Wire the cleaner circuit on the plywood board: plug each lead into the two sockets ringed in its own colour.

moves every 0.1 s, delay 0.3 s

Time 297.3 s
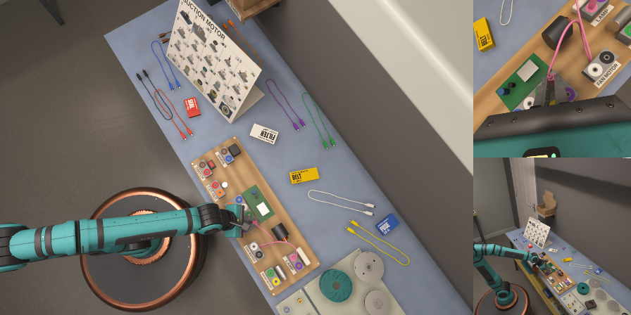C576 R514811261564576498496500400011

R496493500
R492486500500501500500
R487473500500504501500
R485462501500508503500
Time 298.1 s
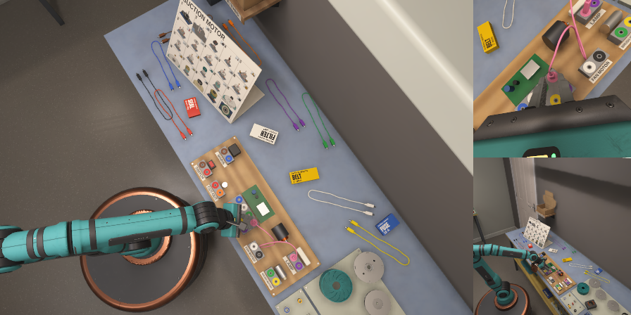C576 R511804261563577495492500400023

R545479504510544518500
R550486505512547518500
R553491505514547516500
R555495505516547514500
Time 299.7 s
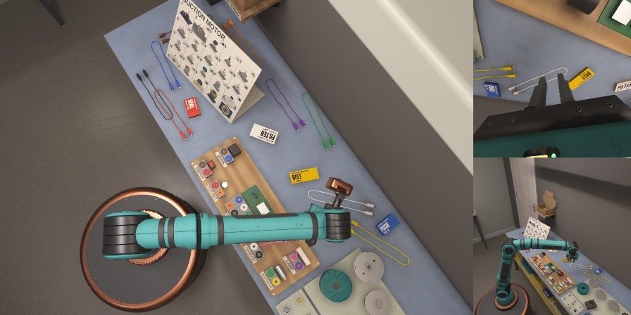C576 R574789268511597520413499549023

R557508502509543479500
R553509501506540479500
R546507501503536480500
R541508501501532482500
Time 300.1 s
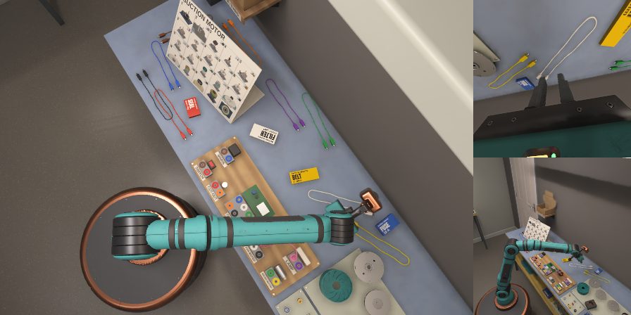C576 R595792270541589522452500588023

R536509502500528484500
R532509502498525486500
R528511502498521488500
R523513502497517489500
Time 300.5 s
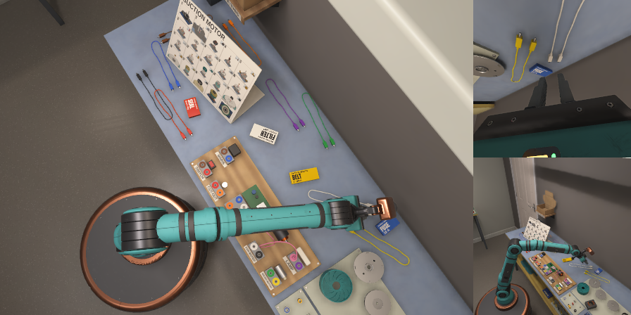C576 R612796270565576504495500600023

R516515501498512492500
R509515501499508495500
R504511500
R501506500500502499500
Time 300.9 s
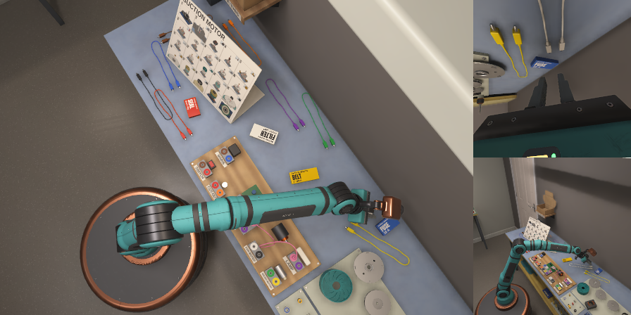C576 R622800270573567484521500598023

hold
hold
hold
hold
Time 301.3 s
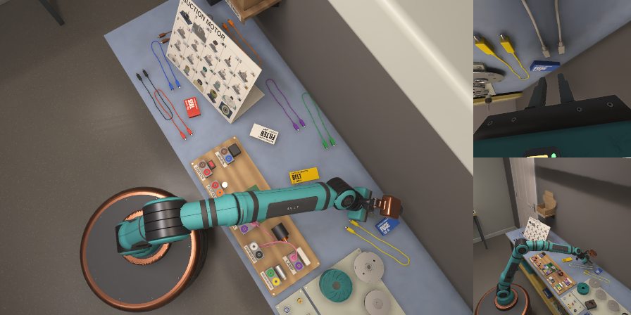C576 R625805271574563479528499596023

hold
R498498500
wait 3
R498508500
R498518499
R498528499500499500500
R498529498
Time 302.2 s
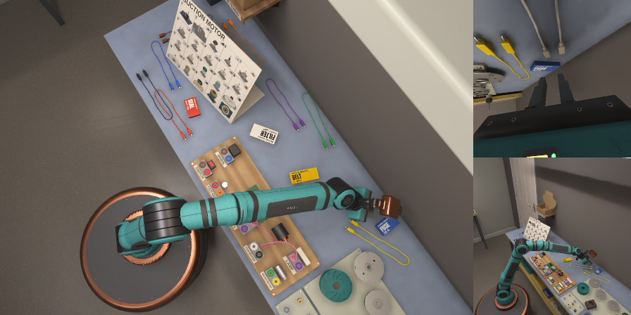C576 R625805271574563478528500596023

R498525499
R498520499
R499513500
R499507500
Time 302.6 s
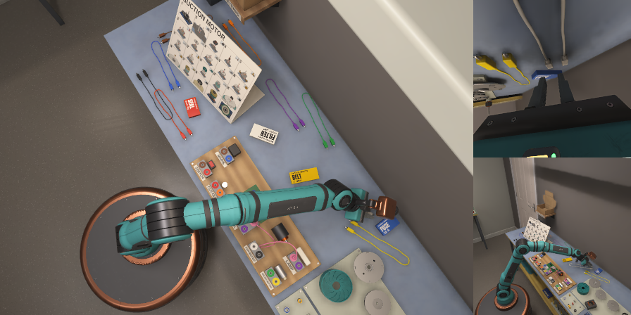C576 R625813270575563479527500596023

hold
hold
R499499500
R499499500500500500477
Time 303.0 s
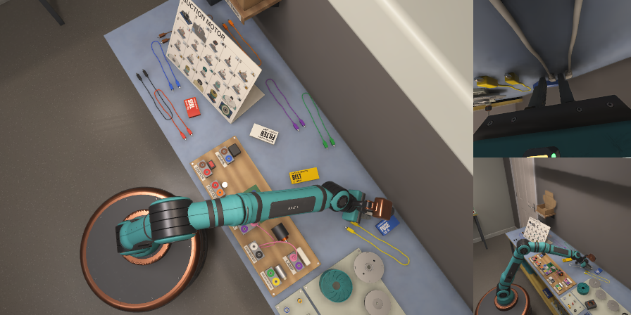C576 R625819270575563479527500596023

hold
hold
hold
hold
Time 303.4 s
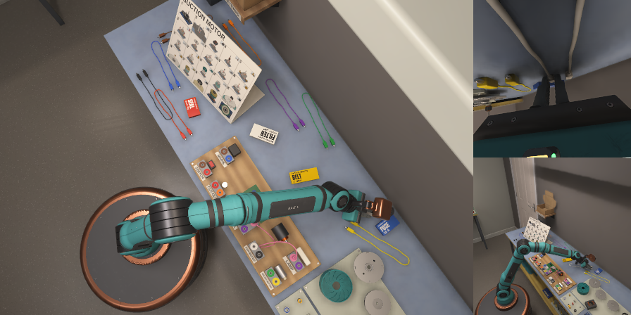C576 R625819270575563479527500596011

hold
R498492500
R495483500500501500500
R488468502501503502500
R478456504502507504500
R464448507503513508500
R451446509505519512500
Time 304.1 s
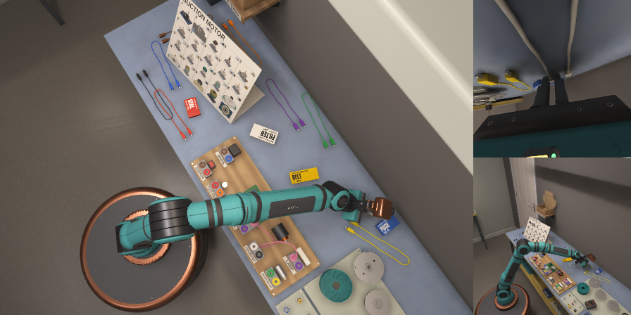C576 R624816270574563479528500596011

R442450511507524515500
R438454512510528517500
R439460511512532518500
R441464510516536519500
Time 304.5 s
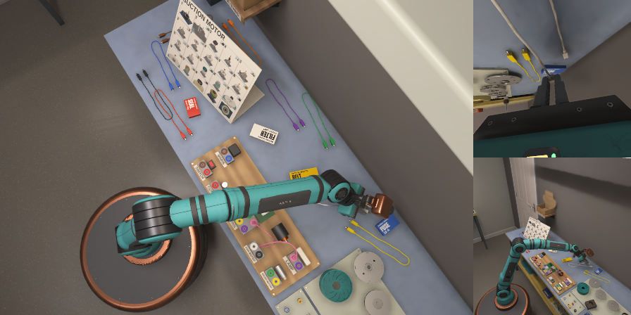C576 R612800272564571471542499591011

R446471508520539519500
R451476505524542518500
R457482503527544516500
R460486501529545513500
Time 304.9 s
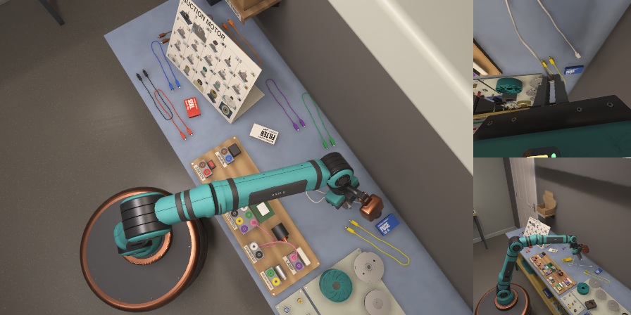C576 R593787276536586464573498569011

R461489501530545509500
R459490501531544505500
R454492502531543501500
R449495502529542497500
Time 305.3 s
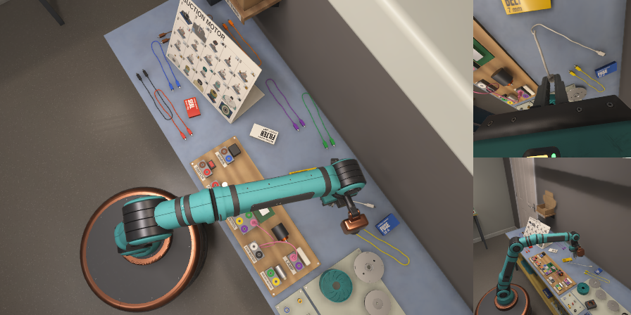C576 R578782277506598483597498525011

R443498501526539494500
R438499500523536492500
R434500499520532491500
R431501498517529490500
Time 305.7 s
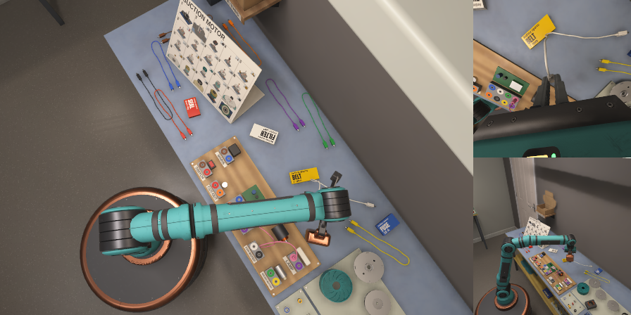C576 R563780278505599516597499474011

R428502497514525490500
R426503496512523489500
R427507496511521489500
R429514495509520490500
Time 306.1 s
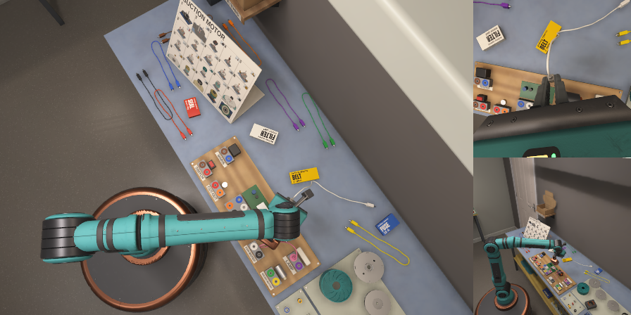C576 R541780278525591534580500440011

R438527496507517492500
R449539496505513493500
R466546498503509495500
R479546498502505497500
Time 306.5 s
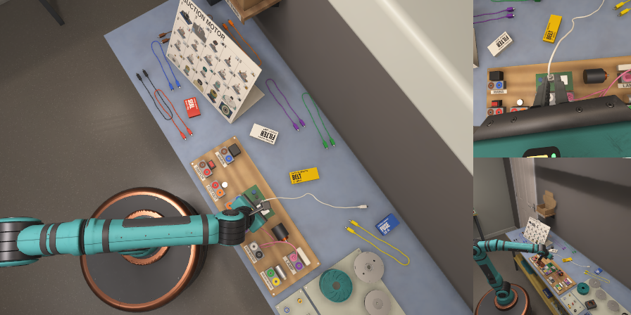C576 R517784276545582536563500422011

R490538499
R495528499
R498515499
R499506499
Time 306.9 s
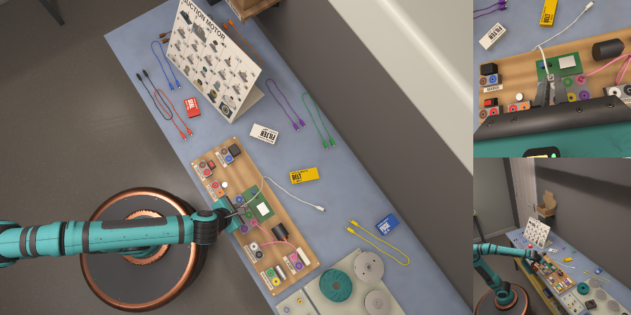C576 R506799276553577534554500416011

hold
hold
hold
hold
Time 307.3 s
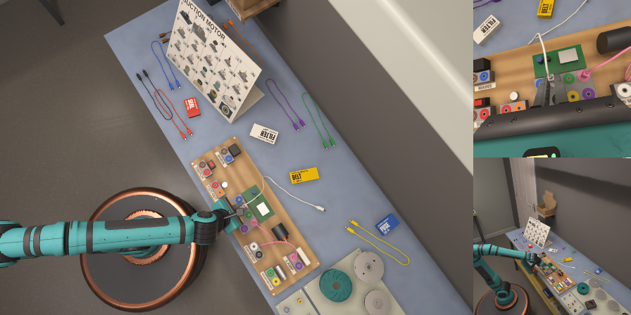C576 R505804276553577534554500416011

hold
hold
R500499499
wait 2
R499503499
R499507499
R500510499
R500509499
R500507500
R499506500
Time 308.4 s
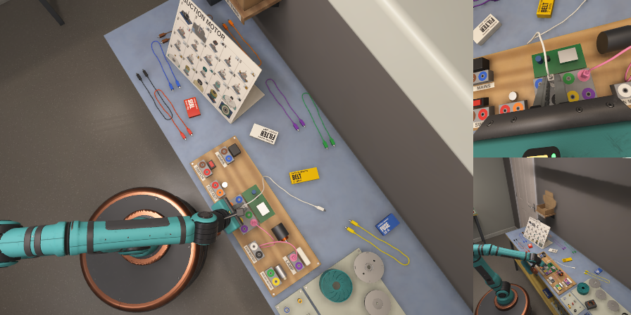C576 R505805275553578534554500416011

R500507500
R500508499
R500510500
R501511500
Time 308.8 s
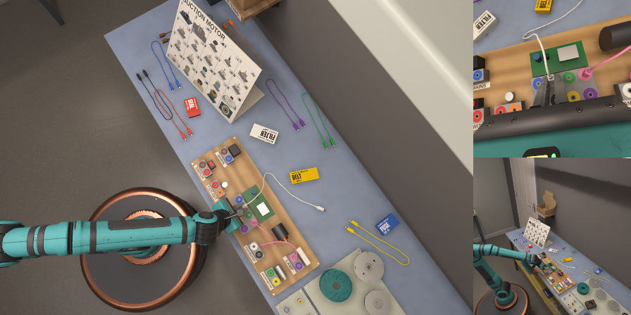C576 R505808275553577534554500416011

R501511500500500500500
R501509500
hold
hold
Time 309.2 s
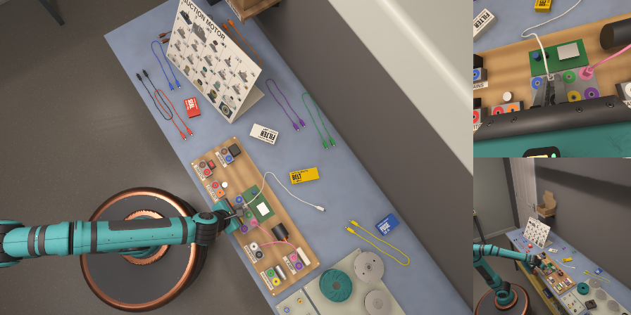C576 R505810275554577534554500416011

R500503500500500501500
R499499499500500500500
R499498499
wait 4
R499497499500500500513
hold
